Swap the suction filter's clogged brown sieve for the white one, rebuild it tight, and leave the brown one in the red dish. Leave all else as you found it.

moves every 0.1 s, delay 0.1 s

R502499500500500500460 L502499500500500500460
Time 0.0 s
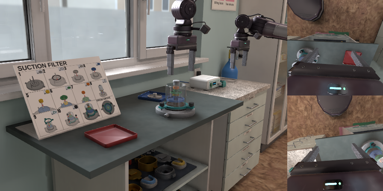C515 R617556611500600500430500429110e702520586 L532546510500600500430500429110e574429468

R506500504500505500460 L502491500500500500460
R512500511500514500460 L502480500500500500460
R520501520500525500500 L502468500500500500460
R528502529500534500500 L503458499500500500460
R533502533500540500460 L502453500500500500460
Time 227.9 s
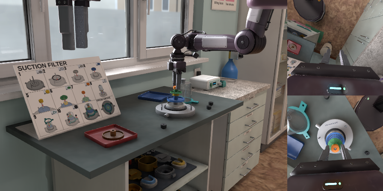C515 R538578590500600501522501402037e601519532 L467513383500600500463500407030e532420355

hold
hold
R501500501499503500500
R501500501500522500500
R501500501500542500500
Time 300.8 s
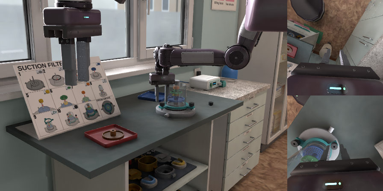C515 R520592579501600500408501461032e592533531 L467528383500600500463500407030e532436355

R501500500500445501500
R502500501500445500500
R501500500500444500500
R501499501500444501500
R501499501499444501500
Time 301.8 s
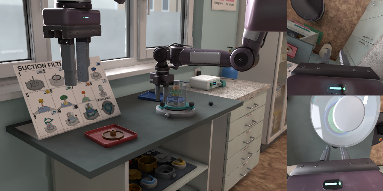C515 R520592579500600500585500447032e596534530 L467528383500600500463500407030e532436355

R501499500500444500500
R501499501499444500500
R501500501499444500500
R502500501500444501500
R503501501500444501500
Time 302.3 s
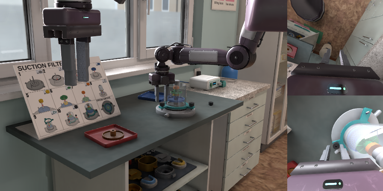C515 R520592579501600500591499541032e593533533 L467528383500600500463500407030e532436355

R504503501499444500500e495495514
R503506502499445500500e497494519
R503507501500458500500e499495519
R503503501500480500500e499497511
hold
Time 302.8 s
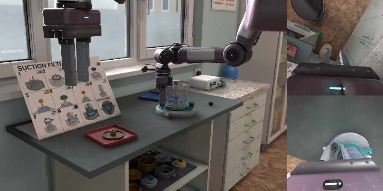C515 R521594580500600501511499599032e593531542 L467529383500600500463500407030e532436355

hold
R501500500
hold
hold
hold
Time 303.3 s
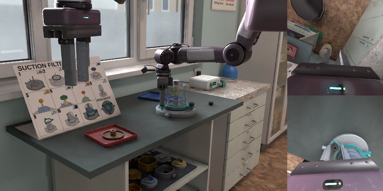C515 R521595580500600500510500600032e592531542 L467528383500600500463500407030e532436355

R501499501500500500480
hold
hold
hold
R502499501500504500500
R502499501500523500500
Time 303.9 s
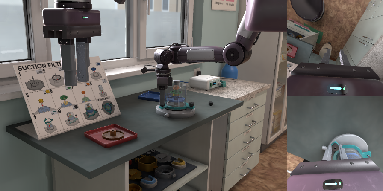C515 R521594580500600500510500600022e592531542 L467529383500600500463500407030e532435355

R502499501500542500500
R502499501500550500500
R502499501500552500500
R502499501500552500500
R502500501500552500500
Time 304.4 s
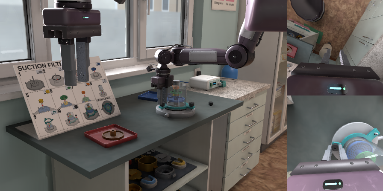C515 R521594580500600500581500559022e594533535 L467529383500600500463500407030e532435355

R502500501500552500500
R502500501500552500500
R502500501500552500500
R502500501500551500500
R502500501500551499500
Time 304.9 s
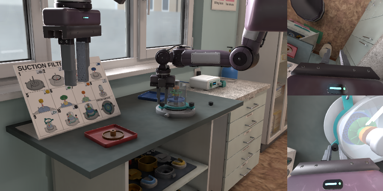C515 R521594580500600500593500462022e597534531 L467529383500600500463500407030e532435355

R502500501500551500500
R501500501500552500500
R501499501500552500500
R501499501500551500500
R501500501500551500500
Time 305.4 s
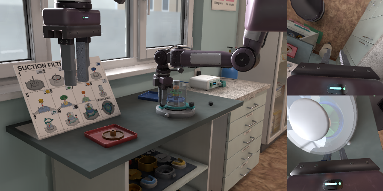C515 R521595580500600500528500404022e597535529 L467529383500600500463500407030e532435355

R501500501500552500500
R501500501500552500500
R501500501499551500500e486497501
R501499501499551500500
R501500501500552500500
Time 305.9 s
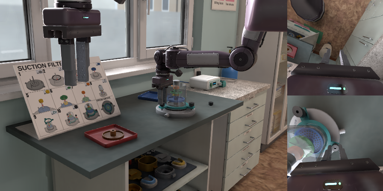C515 R521595579500600500427500432022e592534529 L467529383500600500463500407030e532436355

R501500501500552500500
R502500502500551500500
R502500502500551500500
R502500501500552500500
R502499501500548500500
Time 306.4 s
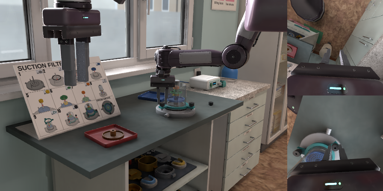C515 R521595580500600500401500516022e586532529 L467529383500600500463500407030e532436355

R502499501500529500500
R502499501500510500500
hold
hold
R502499501500499500514
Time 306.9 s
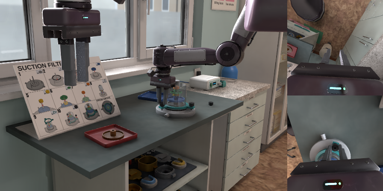C515 R521595580500600500420500559022e581530528 L467529383500600500463500407030e532436355

R502499501500499500510
hold
hold
R501499500500495500500
R499496500500477500500
R498492500500459501500
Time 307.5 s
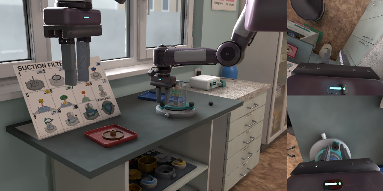C515 R521594580500600500415500553032e583531529 L467528383500600500463500407030e532436355

R499493499500451501500
R500496499500449500500
R500498499500449500500
R501499500500450501500
R501500500499450501500
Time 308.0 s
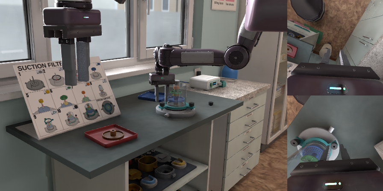C515 R520592579500600500404500470032e590533531 L467528383500600500463500407030e532436355

R501499500500450500500
R501499500500450500500
R501500501500450501500
R501500501500450501500
R501500500500450500500
